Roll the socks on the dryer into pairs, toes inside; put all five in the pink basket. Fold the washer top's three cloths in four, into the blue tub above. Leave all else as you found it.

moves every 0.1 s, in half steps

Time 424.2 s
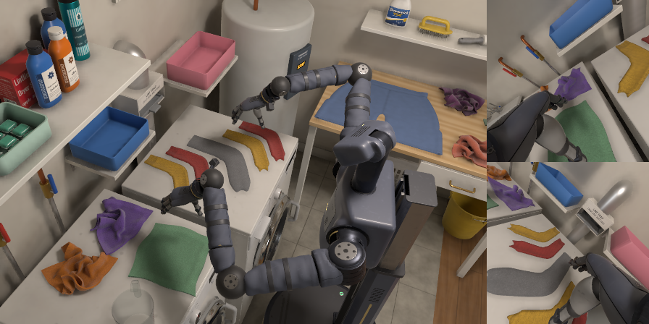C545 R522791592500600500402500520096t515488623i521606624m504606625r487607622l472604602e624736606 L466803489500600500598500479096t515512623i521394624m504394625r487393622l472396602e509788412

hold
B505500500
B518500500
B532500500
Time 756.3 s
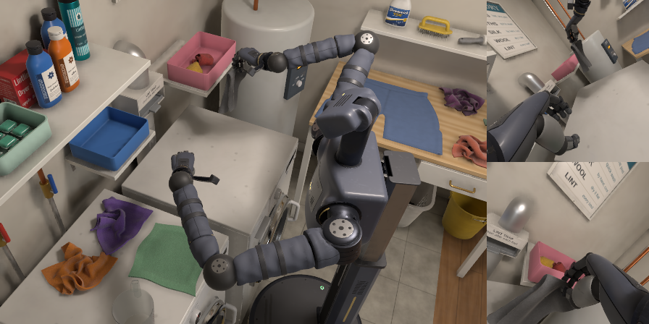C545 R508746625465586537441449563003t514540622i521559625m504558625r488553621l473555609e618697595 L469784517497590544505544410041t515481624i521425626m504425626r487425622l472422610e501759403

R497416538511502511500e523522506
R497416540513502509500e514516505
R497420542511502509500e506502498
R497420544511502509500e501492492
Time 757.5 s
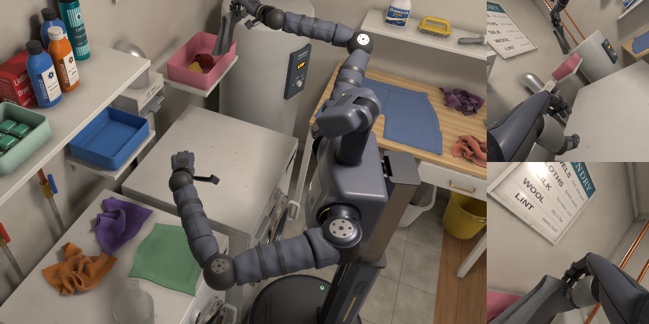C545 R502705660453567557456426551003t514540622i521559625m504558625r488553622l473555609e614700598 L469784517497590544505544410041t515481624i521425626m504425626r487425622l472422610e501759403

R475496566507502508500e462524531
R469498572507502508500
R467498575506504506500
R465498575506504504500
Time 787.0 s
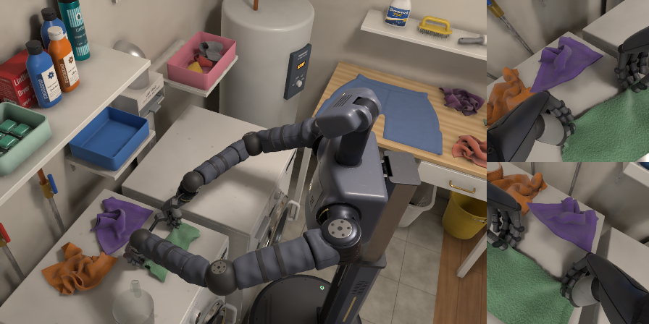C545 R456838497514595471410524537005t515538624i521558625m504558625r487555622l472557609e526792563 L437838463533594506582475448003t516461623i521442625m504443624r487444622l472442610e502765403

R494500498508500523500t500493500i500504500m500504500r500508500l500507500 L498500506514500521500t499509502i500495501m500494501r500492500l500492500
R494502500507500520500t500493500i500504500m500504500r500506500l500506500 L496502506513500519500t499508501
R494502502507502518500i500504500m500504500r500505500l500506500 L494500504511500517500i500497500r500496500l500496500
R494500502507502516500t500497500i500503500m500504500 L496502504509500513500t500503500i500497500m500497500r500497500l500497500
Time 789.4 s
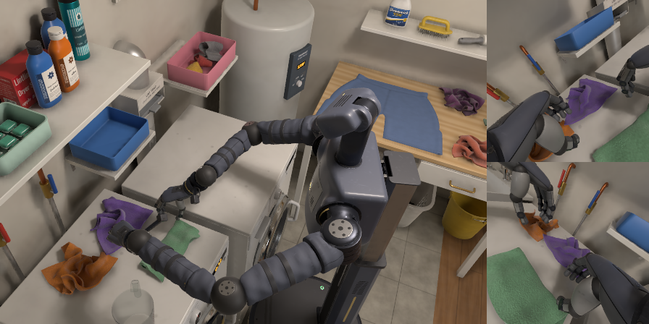C545 R453821495489598483401490507041t515519624i521574625m504575625r487576622l472577609e525785571 L424809461498597524575518436041t515481624i521425626m504425626r487425622l472423610e507761387

R505486486502468502500i500502500l501501500 L473462490503516510500t500501500i500499500r500499500l500499500
R505496486502470500500i500501500 L473468488501516510500
R505498484502472500500t500499500i500501500m500501500r500501500l500501500 L471470488501516510500
R505500482502474500500l500501500 L471474492501518510500
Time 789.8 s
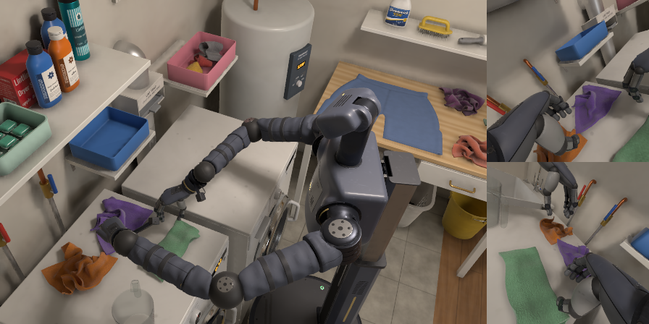C545 R454820492492598483402489484043t514518624i521576625m504576625r487576622l473578609e525783573 L417802458494596526564524427042t514482624i521424626m504424626r487424622l472422610e505761391

R503502480502474500500i500501500m500501500 L475476494501516510500t501501500m500499500
R504502478502474500500l500501500e490486497 L480482495501512508500
R504502476504474502500t501499500i500501500m500501500r500501500l500501500e490486495 L486486495500508506500
R504504474504474502500e489490491 L494492496
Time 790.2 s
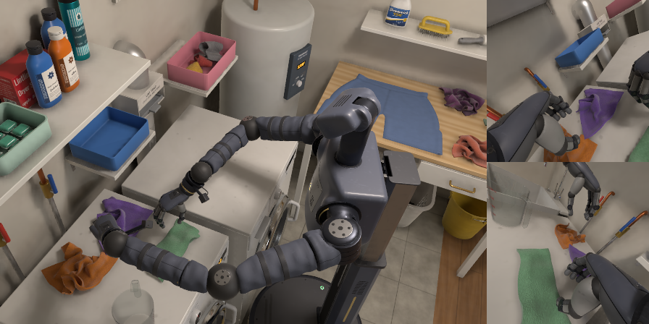C545 R455821487495599484407490464044t515517624i521577625m504577625r487577622l472579609e523780572 L413799457491596527557527422043t515482624i521424626m504424626r487424622l472422610e503760396

R504506474502474500500t500498500i500501500m500501500r500501500l500501500 L498498498500502502500
R502506474502474500500
R502504474502474500500i500501500m500501500r500501500l500501500
R502506474502474500500
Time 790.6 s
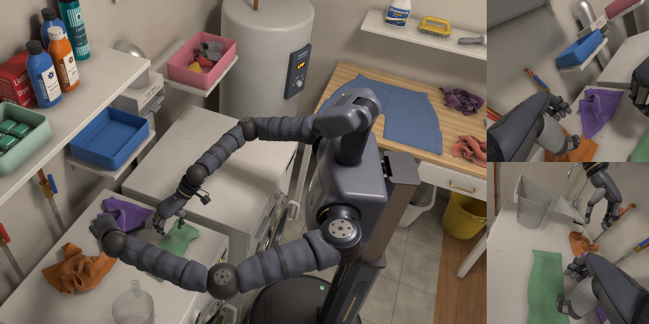C545 R456822481499599485417491446047t515516624i521578625m504578625r487578622l472580609e521779569 L413799457491596527556528422043t515483624i521424626m504424626r487424622l472422610e503760397

R502508476502474500500t500499500i500501500m500501500r500501500l500501500
R502508476504474500500
R502506476504476502500i500501500m500501500r500501500l500501500
R501508480502476502500
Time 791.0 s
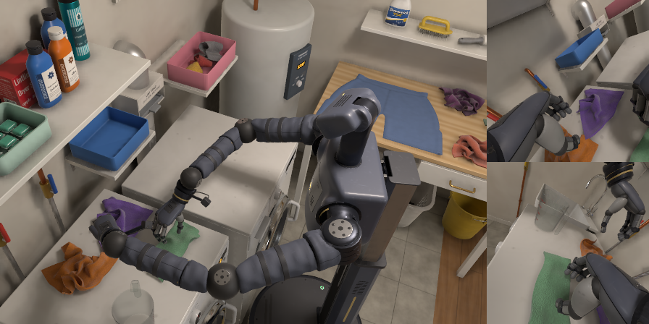C545 R456824475501599488429492430049t515515624i521578625m504579625r487579622l472581609e518777565 L413799457491596527556528422043t515483624i521424626m504424626r487424622l472422610e503760397

R501510482502474500500
R501516482504472500500
R499522482504472500500
R499524484504476500500
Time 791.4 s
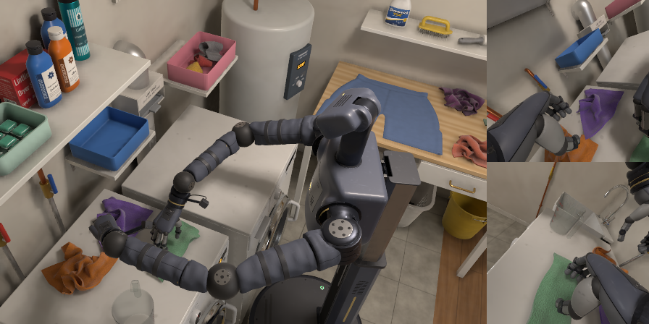C545 R456828472503600491445495417049t515515624i521579625m504579625r487579622l472581609e516777560 L413799457491596527556528422043t515483624i521424626m504424626r487424622l472422610e503760397

R499520488504480500500
R500512494
R500504498502496500500
hold
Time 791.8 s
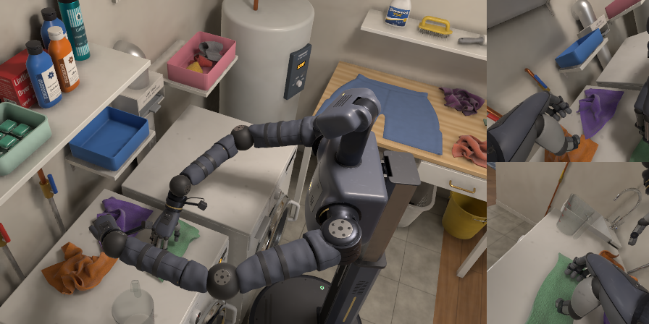C545 R456831470504600494452496413049t515515624i521579625m504579625r487579622l472581609e515778556 L413799457491596527556528422043t515483624i521424626m504424626r487424622l472422610e503760397

hold
R498510502t500499500i500501500m500501500r500501500l500501500
R498522502502502500500t500498500r500502500
R498530500i500501500l500501500e499504492
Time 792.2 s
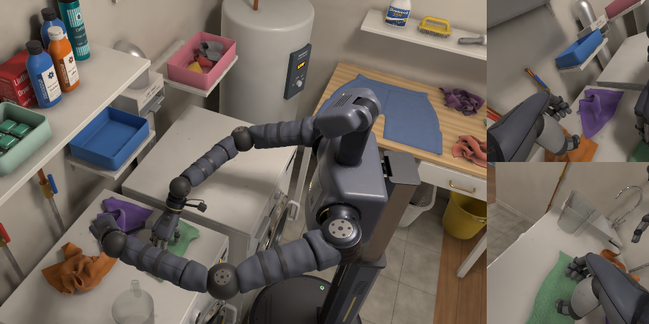C545 R456834471504600494451497413051t515514624i521579625m504580625r487580622l472582609e515779555 L413799457491596527556528422043t515483624i521424626m504424626r487424622l472422610e503760397

R498530500
R498524500
R500518502
R500512500
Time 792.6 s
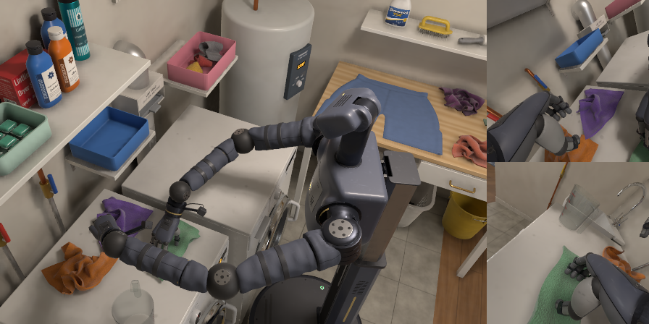C545 R455838471504600494451497413051t515514624i521580625m504580625r487581622l472582609e516780554 L413799457491596527556528422043t515483624i521424626m504424626r487424622l472422610e503760397

R500510500t500501500r500496500l500497500
Rt500505500i500498500m500499500r500494500l500494500
Rt501510500i500496500m500498500
Rt501513499i500494500m500497500
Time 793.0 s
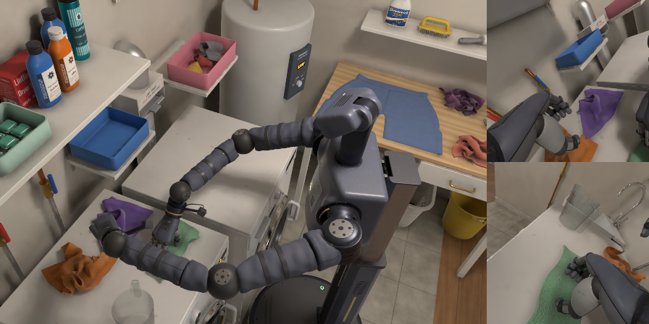C545 R455839470504600494451497413045t515518624i521578625m504579625r487576622l472577609e516781553 L413799457491596527556528422043t515483624i521424626m504424626r487424622l472422610e503760397

Rt501511499i500494500m500496500r500497500l500498500
R500506502t500509499i500494500m500496500r500496500l500497500 L500500500
Rt500507499i500494499m500495499r500496500l500496500
Rt500506499i500494499r500496500l500496500
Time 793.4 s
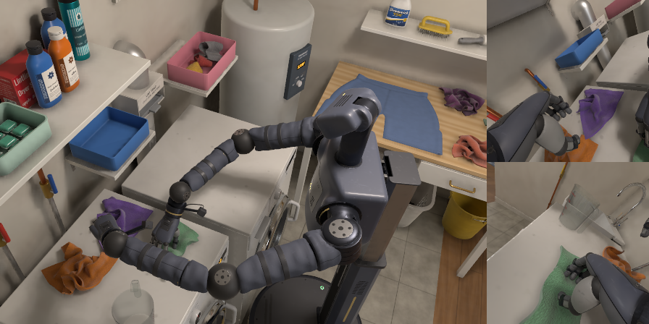C545 R455839470504600494451497413031t516527623i521572625m504574624r487571622l472573609e516781553 L413799457491596527556528422043t515483624i521424626m504424626r487424622l472422610e503760397

Rt500506499i500495499m500496500r500496500l500496500
R500506502500500500500
R500506502498500500500i500496500m500497501r500498500l500498500
Rt500505500i499496500m500497500r500498500l500498500
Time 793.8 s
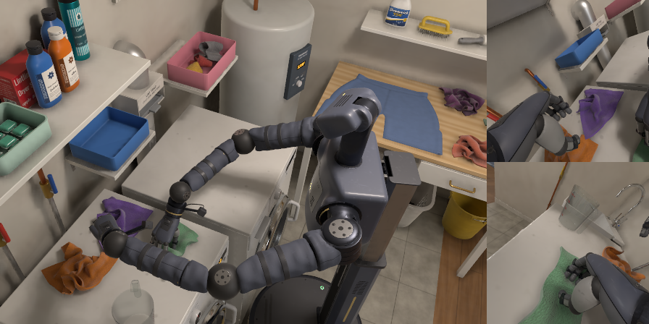C545 R455839470504600493451496413025t516530623i521569625m504571625r487568622l472570609e516781554 L413799457491596527556528422043t515483624i521424626m504424626r487424622l472422610e503760397

R502506504i499496500r500498500
R502506504500500500500t500506499i500495499m500497499r500497500l500497500
R500506502498500500500i500495499m500496499r500497500l501497500
Rt500506499m500496500
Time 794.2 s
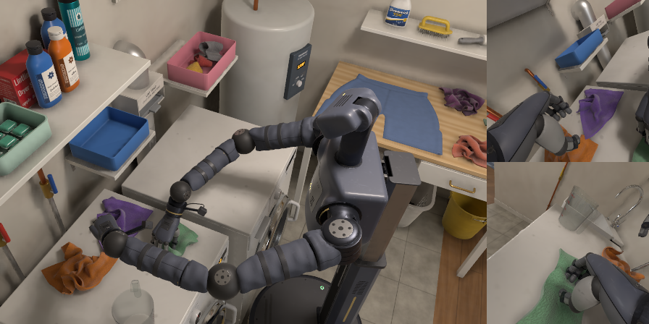C545 R455839471503600492451495413020t516532623i521566624m504568624r487565622l472567609e516781554 L413799457491596527556528422043t515483624i521424626m504424626r487424622l472422610e503760397

R502506502498500500500t500505499i500496500r500498500l500498500
Rt500505499
R500506500500500500500t500505499i500496500m500497500r500498500l500498500
R500506500t500506498r500498500l500498500
Ri500496499m500496499r500497500l500498500
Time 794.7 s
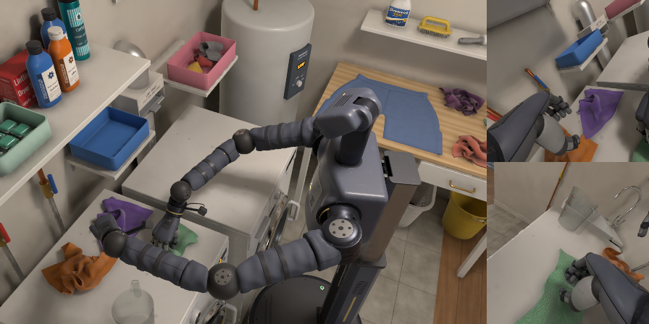C545 R455839471503600491451494413016t516534623i521564625m504566625r487562622l472564609e517782555 L413798457491596527556528422043t515483624i521424626m504424626r487424622l472422610e503760397

Rt500506499i500495499l500498500
hold
R502504502
R502496502t500506499m500497500r500498500l500499500
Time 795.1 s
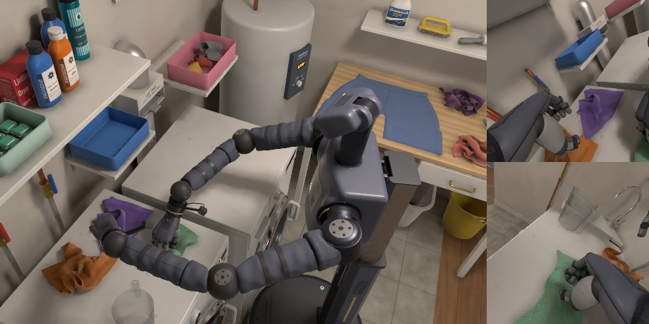C545 R455839471503600491451494413013t516535623i521562625m504564624r487561622l472562609e517782555 L413799457491596527556528422043t515483624i521424626m504424626r487424622l472422610e503760397

R502484500t500506498i500496499
R500472500t500506498i500496499m500497500l500498500
R500462500t500506498i500496499m500497499r500498499
R500456500
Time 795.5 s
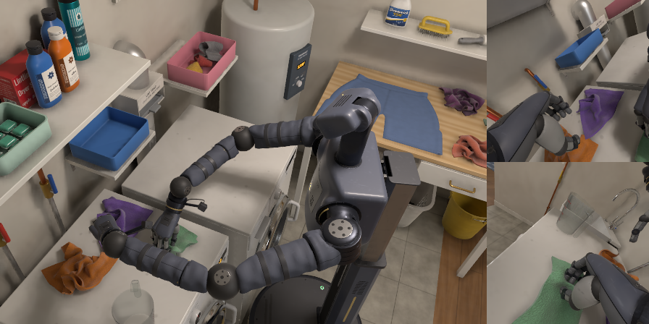C545 R455832471503600491451494413009t516537622i521561625m504562625r487559622l472560609e516779556 L413799457491596527556528422043t515483624i521424626m504424626r487424622l472422610e503760397

R500458500l500499500
R500466500i499496499
R500474500
hold
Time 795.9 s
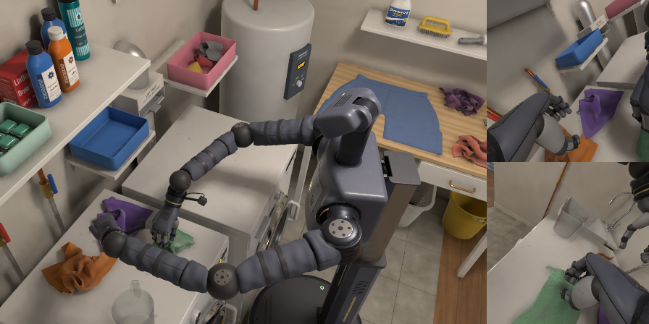C545 R455825471503600491451494413009t516537623i521561625m504561624r487558621l472560609e515776557 L413799457491596527556528422043t515483624i521424626m504424626r487424622l472422610e503760397

hold
R500500500
hold
R500496500
R500484502500502502500
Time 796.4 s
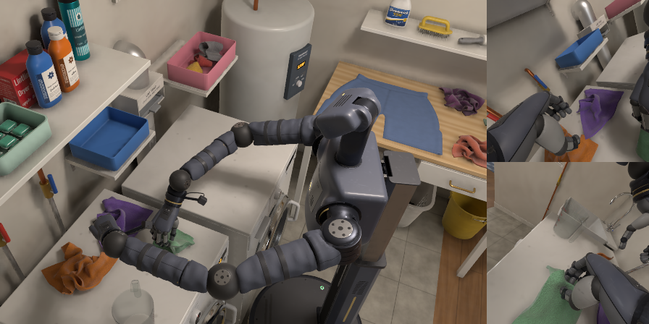C545 R455825471503600491451494413009t516537623i520561625m504561624r487558621l472560609e515776557 L413799457491596527556528422043t515483624i521424626m504424626r487424622l472422610e503760397

R500470506498504502500
R499456510496506504500e500478522
R497446512494506504500
R497444514494508504500
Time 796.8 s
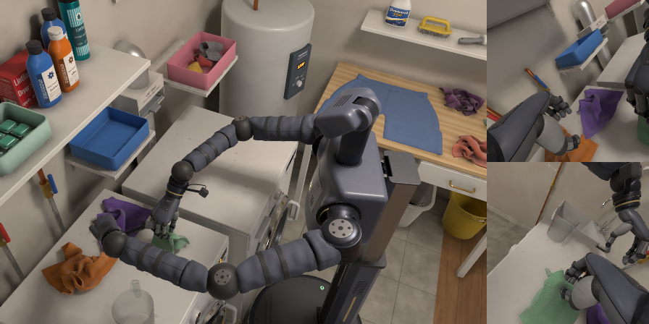C545 R455814473499599488447490416009t516537622i520561625m504561624r487558621l472560609e515772562 L413799457491596527556528422043t515483624i521424626m504424626r487424622l472422610e503760397

R497444516494510506500
R495446520492512507500
R494448527492514507500
R491444535493520509500
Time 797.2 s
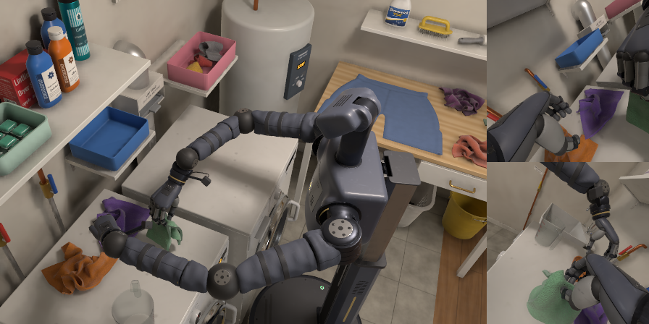C545 R453802478492598483439482422009t515538622i520561625m504561624r487558621l472560609e516768568 L413799457491596527556528422043t515483624i521424626m504424626r487424622l472422610e503760397

R487444543491524511500
R486446549491526511500
R484448553493528511500
R482448555493530511500e519482537
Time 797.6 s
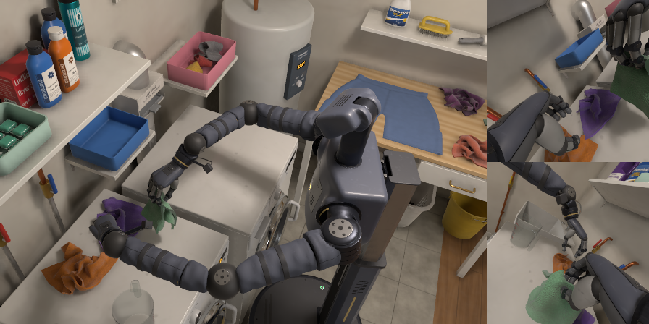C545 R449790489480596480427472438009t515538622i520561625m504561624r487558621l472560609e521766578 L413799457491596527556528422043t515483624i521424626m504424626r487424622l472422610e503760397

R482450555493530511500
R482452555495530512500
R482454553495532512500
R482456553497532512500
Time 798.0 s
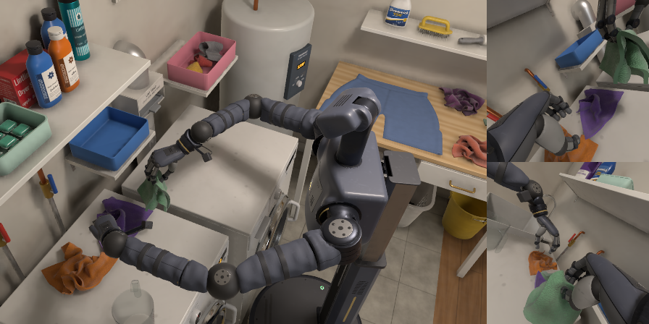C545 R444779501467593482417462459009t515538622i520561625m504561624r487558621l472560609e525763584 L413799457491596527556528422043t515483624i521424626m504424626r487424622l472422610e503760397

R482458553497530512500
R484462549497526512500
R485466543499524510500
R489474535501520508500i500496499
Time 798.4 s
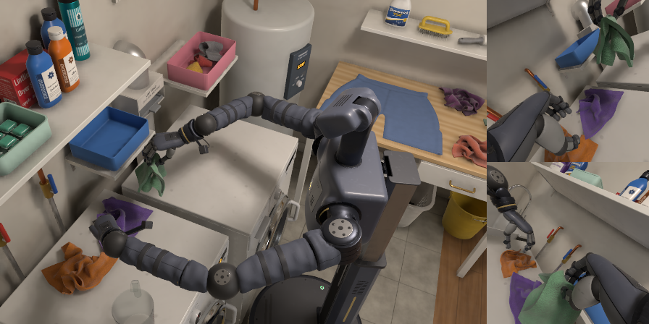C545 R440771512456589488414455476008t515538622i520561625m504561624r487558621l472560609e527763587 L413799457491596527556528422043t515483624i521424626m504424626r487424622l472422610e503760397

R492478525500514506500
R495488512
R498496502500502500500
Ri500496499
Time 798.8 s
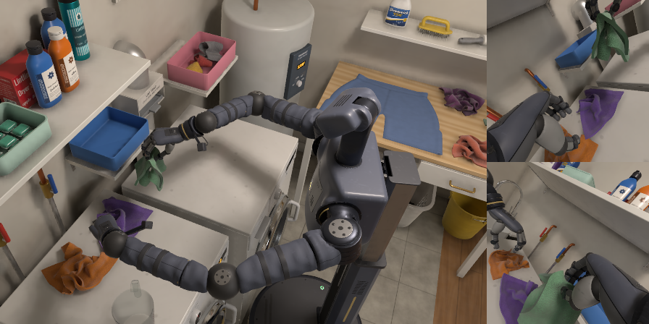C545 R439769515454588490414453480008t514538622i521561625m504561624r487558621l472560609e527762588 L413799457491596527556528422043t515483624i521424626m504424626r487424622l472422610e503760397

hold
hold
Rm501498500r501499500
hold
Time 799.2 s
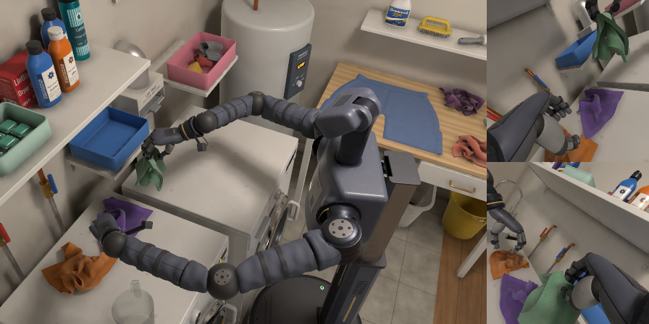C545 R439769515454588490414453480008t515538622i521560625m504561625r487558622l472560609e527762588 L413799457491596527556528422043t515483624i521424626m504424626r487424622l472422610e503760397

Rl500499500
Rt501506499i500496499
Rr500499500
Rm500498499r500498500
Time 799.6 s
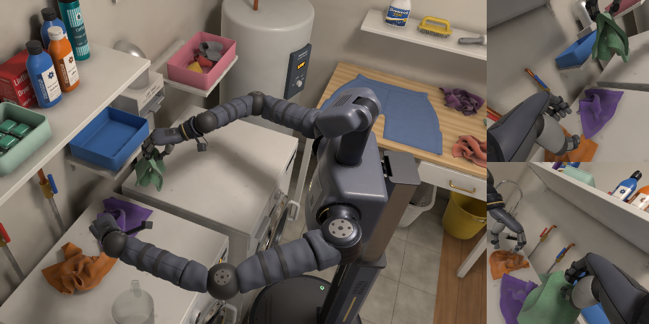C545 R439769515454588490414453480008t515538623i521561625m505561625r488558622l472559609e527762588 L413799457491596527556528422043t515483624i521424626m504424626r487424622l472422610e503760397

Rt501506498i499494498m500497499l500499500
hold
hold
hold
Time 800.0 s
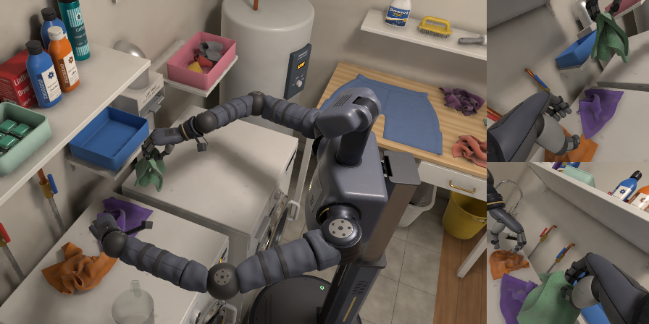C545 R439769515454588490414453480008t515538623i521560625m504561625r488557622l472558609e527762588 L413799457491596527556528422043t515483624i521424626m504424626r487424622l472422610e503760397

hold
R494482506498506506500
R487460513499514510500e492486495
R481442519499520512500e487476493
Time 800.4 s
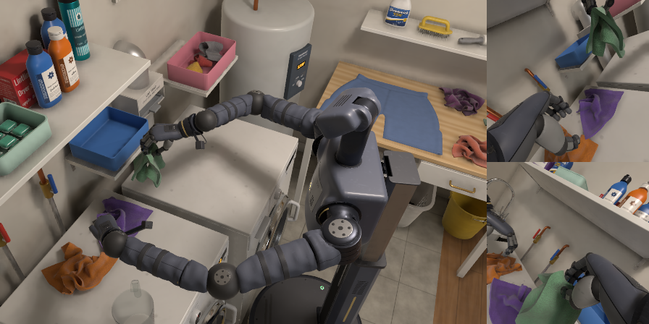C545 R437763517449586493415449487008t514538623i521560625m504561625r488557622l472558609e526761587 L413799457491596527556528422043t515483624i521424626m504424626r487424622l472422610e503760397

R476430524497522516500
R470426526497524518500
R466432529499526518500
R462448529501524518500
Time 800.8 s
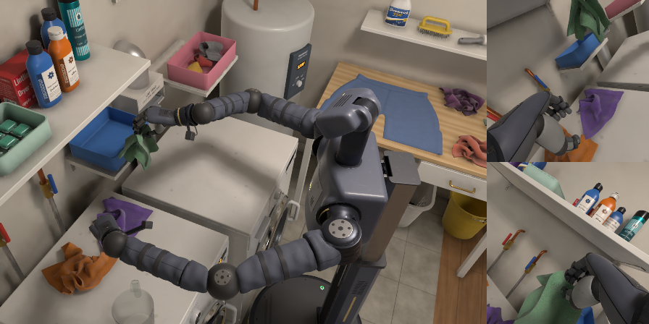C545 R429747523438578502422438503007t514538623i521560625m504561625r488557622l472558609e523756584 L413799457491596527556528422043t515483624i521424626m504424626r487424622l472422610e503760397

R460466529501522518500
R454484533503520518500
R444496534503518516500t502506498e489502483
R433502539503516514500e486500479
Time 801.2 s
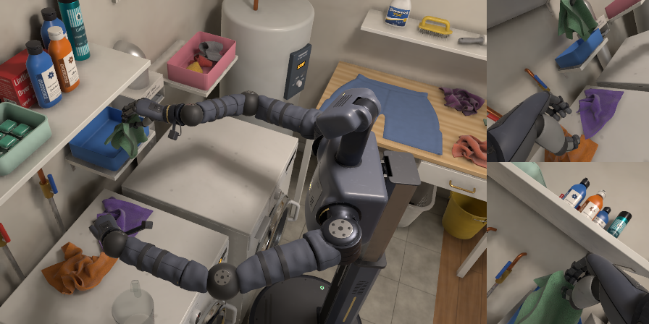C545 R417744531430570513431429512007t514538623i521560625m504561625r488557622l472558609e519756579 L413799457491596527556528422043t515483624i521424626m504424626r487424622l472422610e503760397

R425500542503516516500e484502473
R421502544503516516500
R421502544503514514500
R427500540503512514500
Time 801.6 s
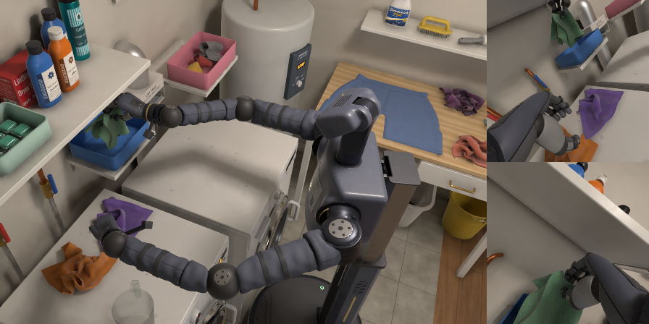C545 R400744541425562523440422518007t514538622i521560625m504561625r488557622l472558609e515756572 L413799457491596527556528422043t515483624i521424626m504424626r487424622l472422610e503760397

R436500535503512514500
R452500528503508512500
R467504518503506510500
R483524511503506508500
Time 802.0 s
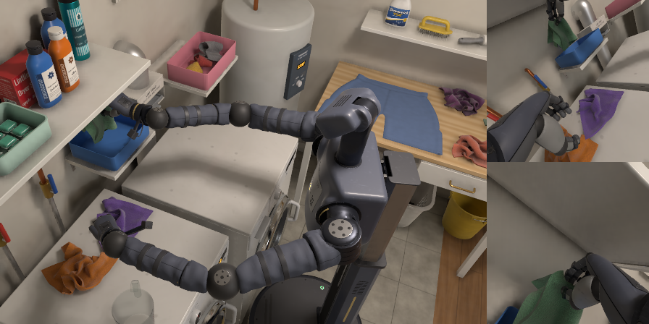C545 R390745547422556529448417519007t514538622i521560625m504561625r488557622l472558609e511756563 L413799457491596527556528422043t515483624i521424626m504424626r487424622l472422610e503760397

R492548505502504506500e502520494
R496560502502502506500
R498560504502502504500
R500538502
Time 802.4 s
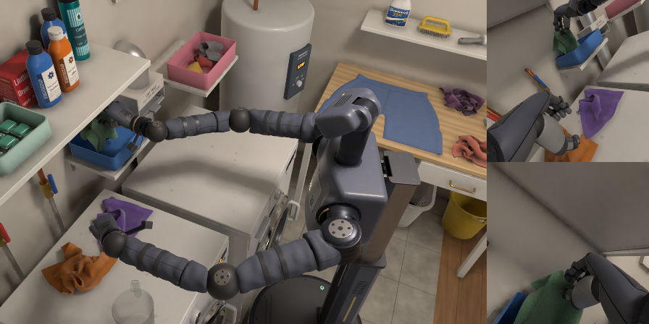C545 R389758547421553531450415519007t514539622i521560625m504561625r488557622l472558609e512762562 L413799457491596527556528422043t515483624i521424626m504424626r487424622l472422610e503760397

R502512500
R502498498
hold
hold
